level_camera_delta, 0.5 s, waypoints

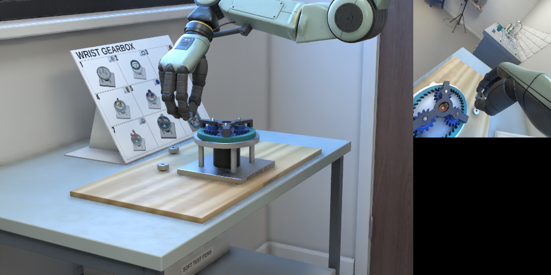R -48 298 1460, -3 100 -2, -56 -3 -83, 16, tips 20 39 148, 31 74 150, 7 74 150, -14 52 67. Camera 451, 0 24 97, 100 2 0

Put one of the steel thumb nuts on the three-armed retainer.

R558497529500474499485t501514496i499493498m500493497r500500500
